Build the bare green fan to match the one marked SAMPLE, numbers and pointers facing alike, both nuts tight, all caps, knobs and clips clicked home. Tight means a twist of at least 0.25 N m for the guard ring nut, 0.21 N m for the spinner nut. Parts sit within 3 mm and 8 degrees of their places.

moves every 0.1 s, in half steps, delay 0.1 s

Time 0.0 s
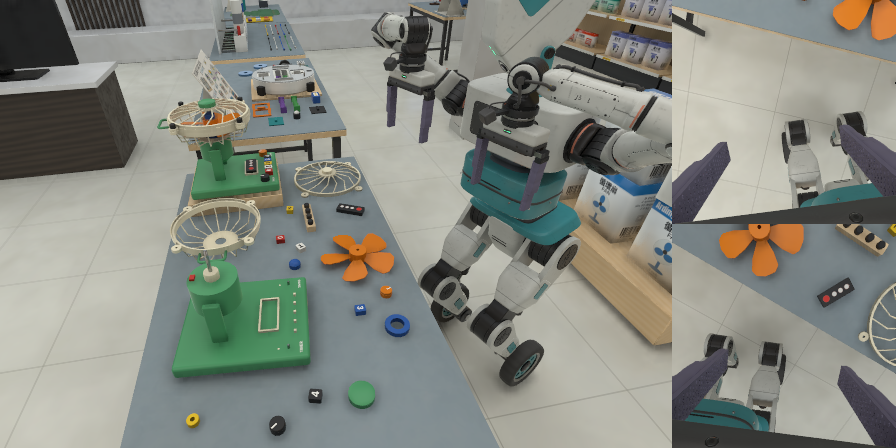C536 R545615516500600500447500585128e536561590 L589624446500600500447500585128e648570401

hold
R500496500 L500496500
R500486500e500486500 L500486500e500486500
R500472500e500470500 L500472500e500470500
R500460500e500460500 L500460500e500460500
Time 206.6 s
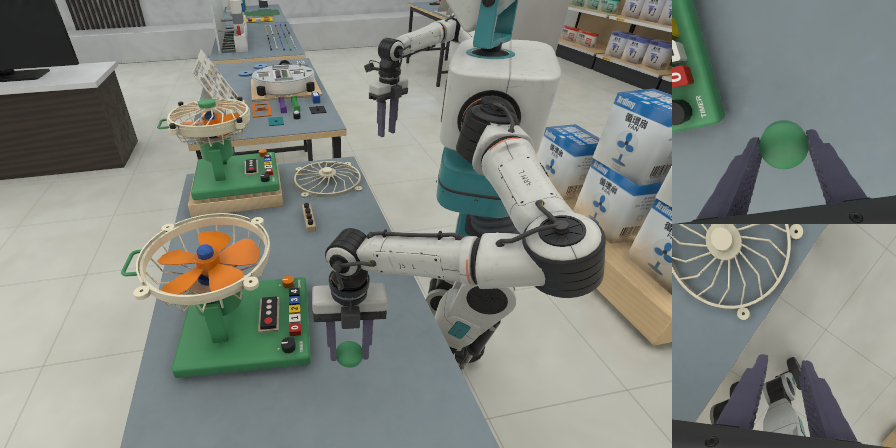C536 R537638569500600500580500560038e600563610 L499668375500600500600500504053e566580343

L466442606
L472440607502498499500
L476442609
L481442610
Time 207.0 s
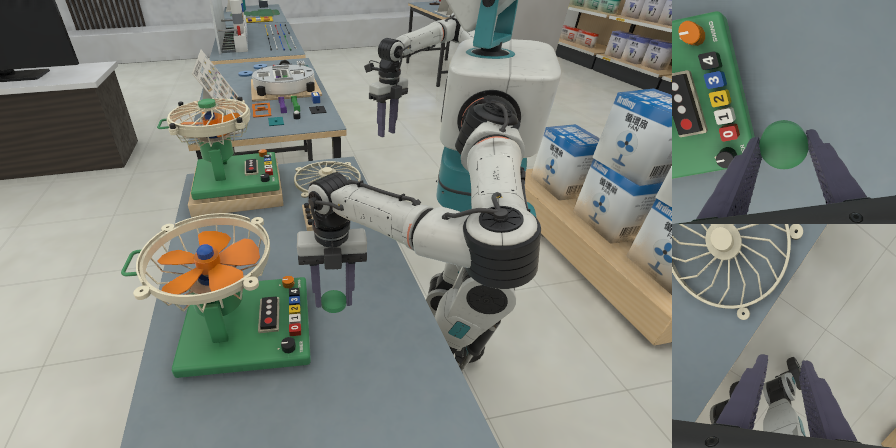C536 R537638569500600500580500560038e599563610 L492655398500600500600500506053e547578344

L487440611
L494440611502498499500
L498446606
L500460589
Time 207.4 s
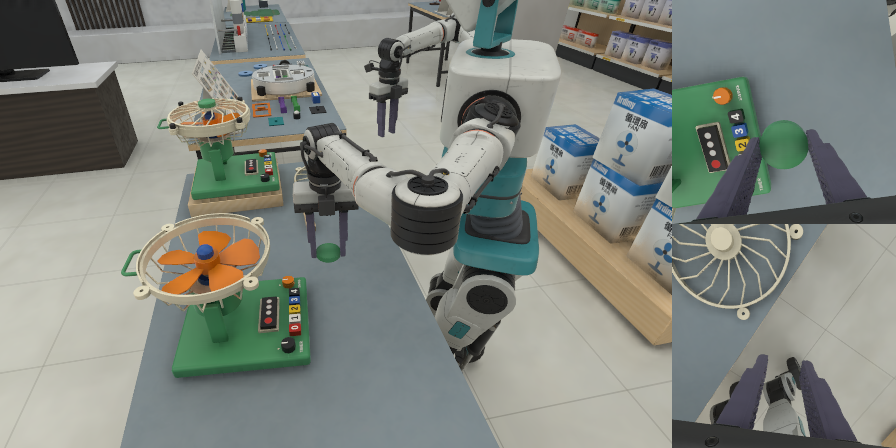C536 R537638569500600500580500560038e599563610 L490641425500600499600500507053e519570357

L502476568e447476546
L503488538e475482523
hold
L500500500
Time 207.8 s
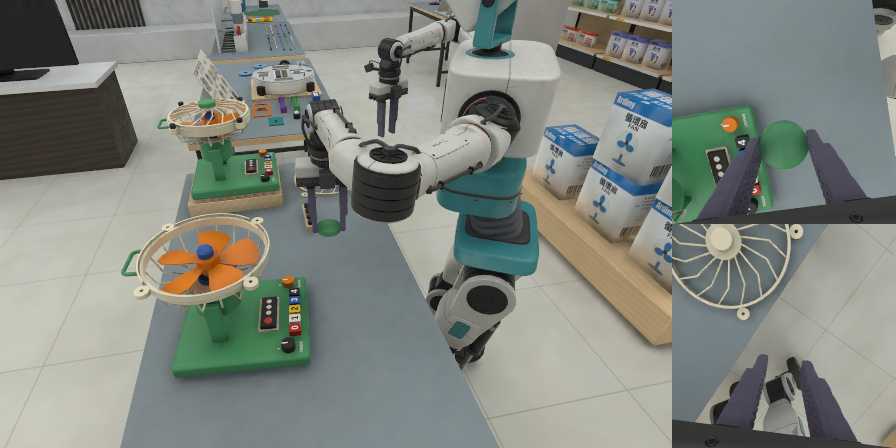C536 R537638569500600500580500560038e600563610 L490637435500600500600500507053e512567363

hold
hold
B500500494
B500500483
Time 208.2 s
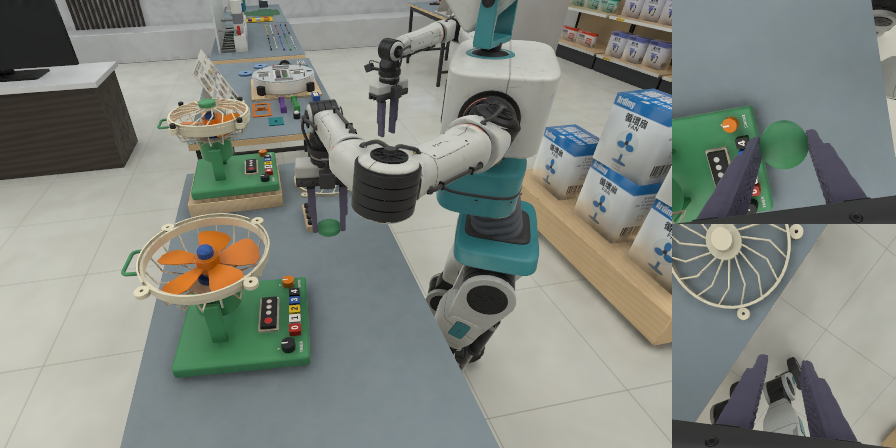C536 R538638569500600500580500559038e600563610 L490638435500600500600500506053e512567363

B500500470
R501500502 L500500503 B500500459
B500500449
B500500440
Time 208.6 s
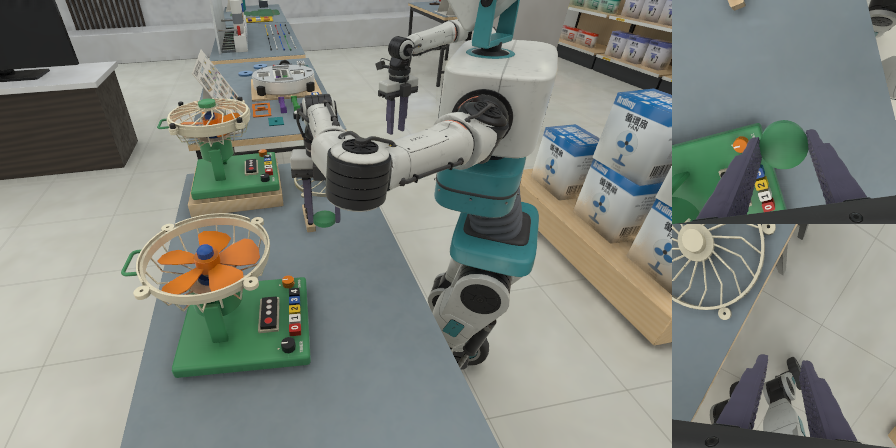C536 R550638576500600500587500550038e617563609 L486638449500600500600500494053e499567375

R503500500 B500500433
B500500428
B500500426
B500500425
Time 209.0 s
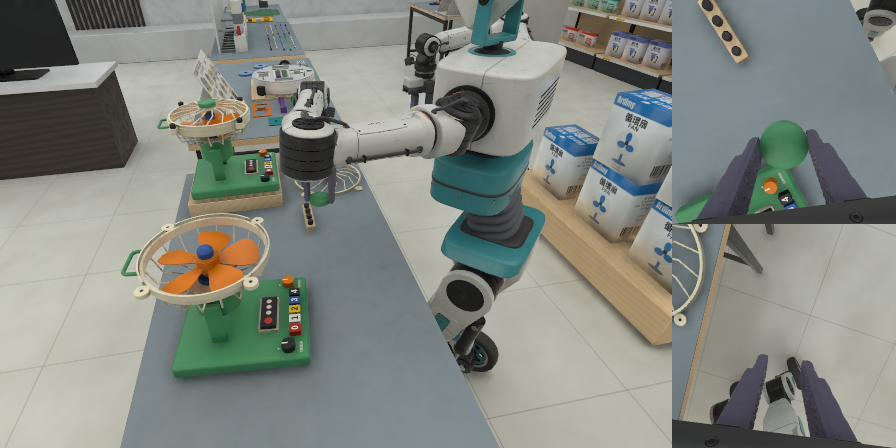C536 R573638584500600500596500530038e646563601 L483638473500600500596499473053e480567398

B500500425
B500500428
B500500434
L500500500 B500500441
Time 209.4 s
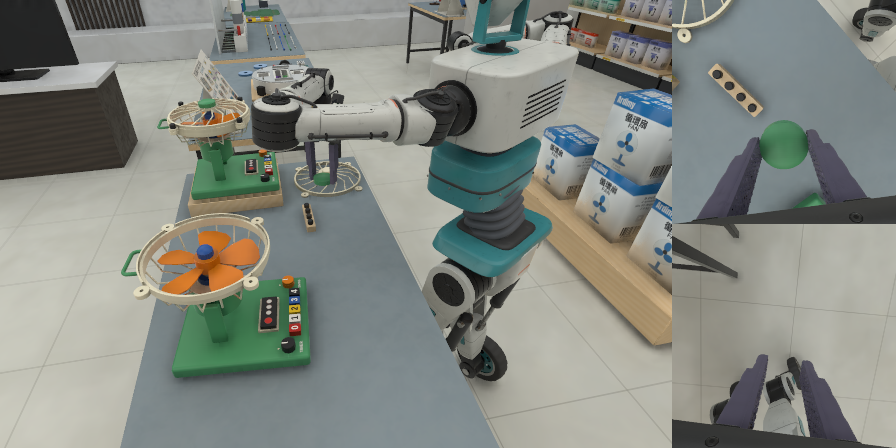C536 R598638586500600500600500508038e673563587 L486638498500600500588499452053e467567425

B500500449
B500500459
R498500501 B500500471
L499500498 B500500483
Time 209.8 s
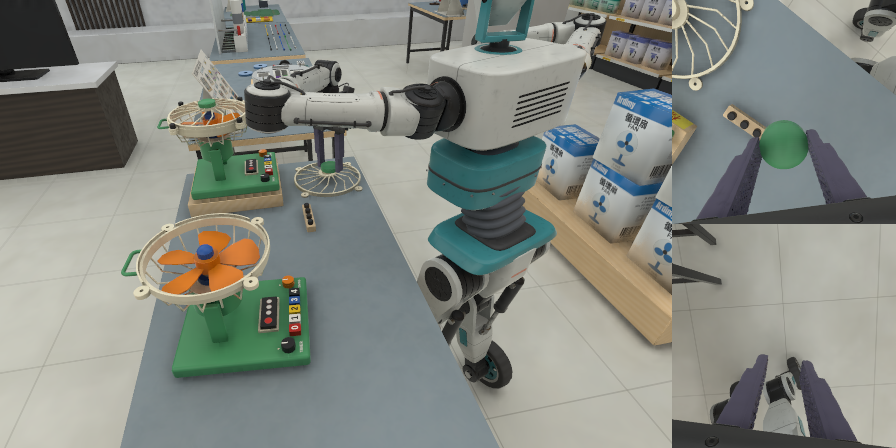C536 R613638585500600500600500495038e687563576 L491638512500600500581500441053e462567443

R497500500
L499500498
hold
hold
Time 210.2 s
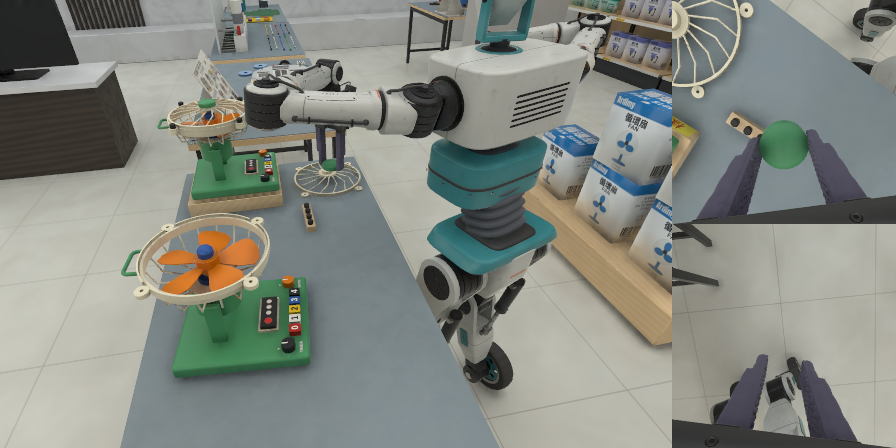C536 R613638585500600500600500494038e688563575 L491638512500600500581500441053e461567443

hold
L498512531
L494526566
L492538595500498500500
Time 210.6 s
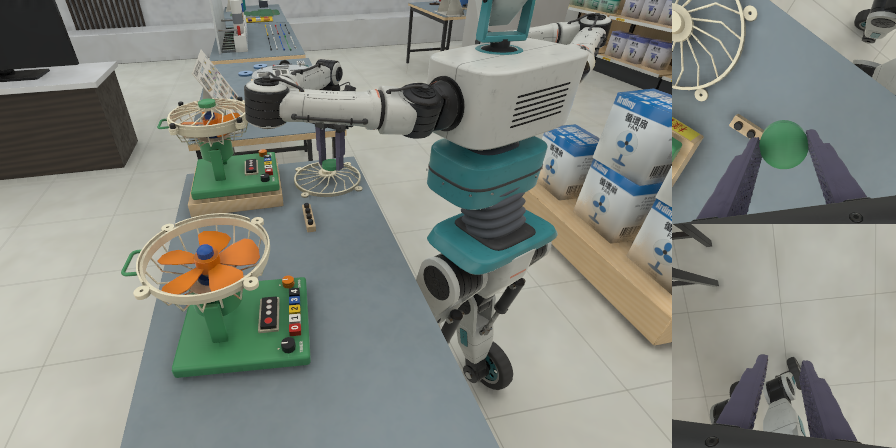C536 R614638584500600500600500494038e688563575 L490640519501600499581499441053e461566451

L490544611
L489546617e514506611
L490546619e523510610
L488548620504498502500e531522606
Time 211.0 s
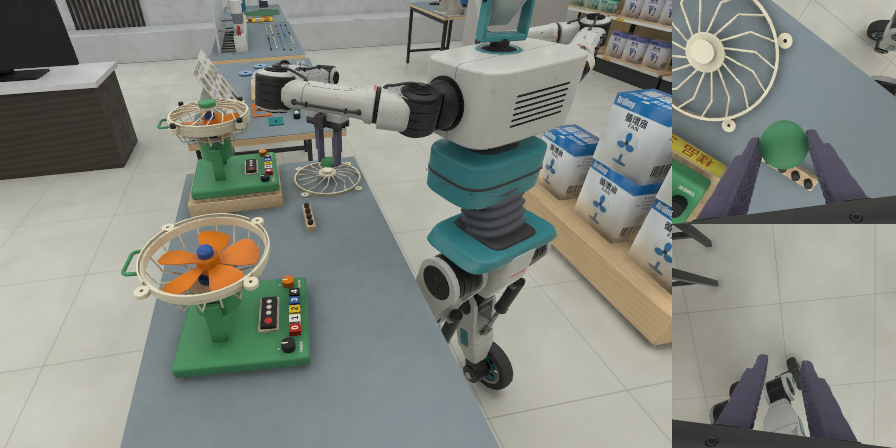C536 R614638585500600500600500494038e688563575 L488650544501600499581498441053e464568475

L488548620e539528605
L488546620503498500500e549532605
L490548619e561536601
L492550605
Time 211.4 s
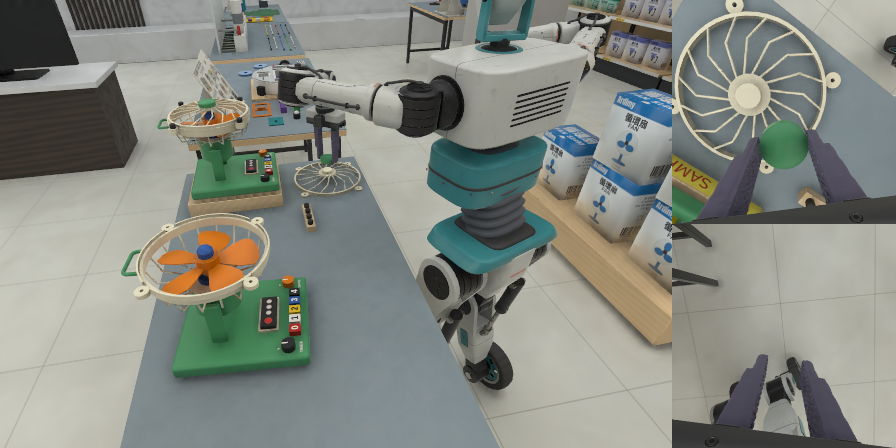C536 R614638585500600500600500494038e688563575 L486661570502600499582498443053e475575499

L491548583502498503500
L494540549
L497532517
L497518502
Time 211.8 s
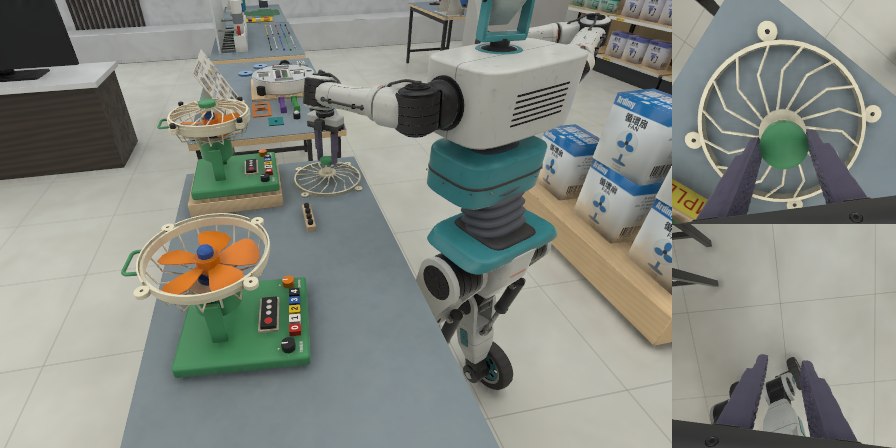C536 R614638585500600500600500494038e688563575 L485670582500600499582499443053e485583510

hold
hold
hold
L499514498
L498526497
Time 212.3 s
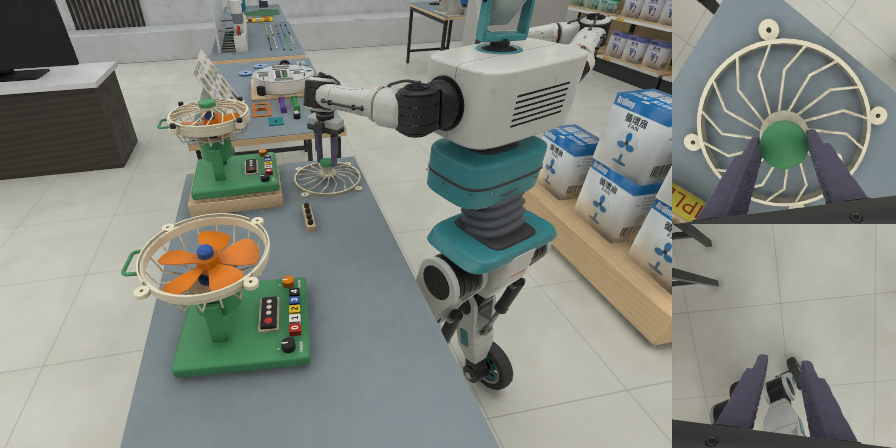C536 R614638585500600500600500494038e688563575 L485671582500600500582500443053e485584510

L500528497
L502524499503502500500
L500524500
L497524500500500500500
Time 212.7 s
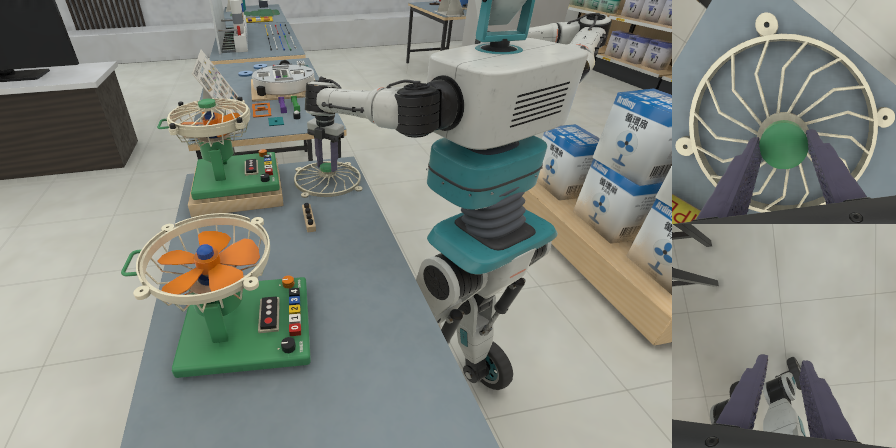C536 R614638585500600500600500494038e688563575 L485677581500600501582500443053e486587509

L500520500
L500520500
L500520500
hold
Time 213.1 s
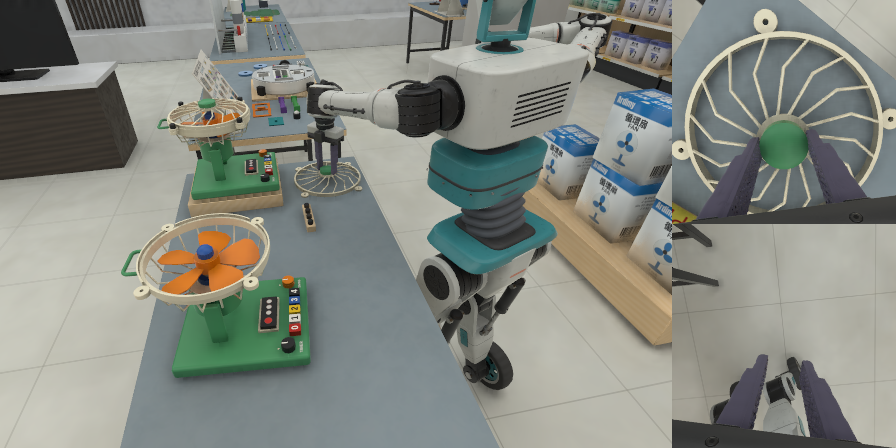C536 R614638584500600500600500494038e688563575 L485679581500600500582500443053e487588510

hold
L500506500
L500492500
L500468500
